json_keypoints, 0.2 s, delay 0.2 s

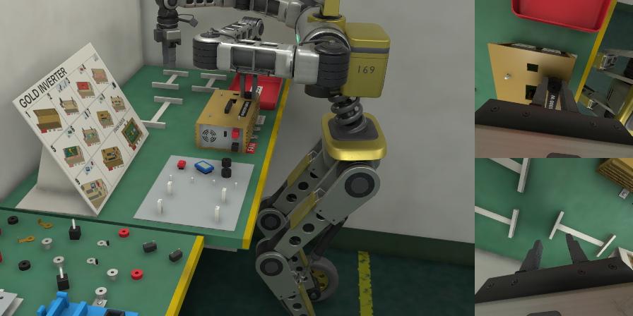R 511 -252 136, 0 0 -100, -48 87 0, 47. L 242 -120 91, 0 0 -100, -98 19 0, 23. Base. Camera 226 1440 710, 2 -88 -48, -100 -4 3
{"right": {"points": [511.1, -252.4, 256.2, 527.3, -281.0, 136.1, 495.0, -222.7, 136.3]}, "left": {"points": [242.1, -119.9, 211.2, 220.9, -115.7, 91.2, 263.7, -123.7, 91.3]}, "base": [0.0, 0.0, 0.000]}

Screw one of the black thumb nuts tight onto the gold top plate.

{"right": {"points": [511.1, -252.1, 256.3, 527.4, -280.7, 136.1, 495.1, -222.4, 136.4]}, "left": {"points": [242.1, -119.9, 213.2, 213.6, -114.3, 93.2, 271.0, -125.1, 93.3]}, "base": [-0.2, 0.0, 0.000]}
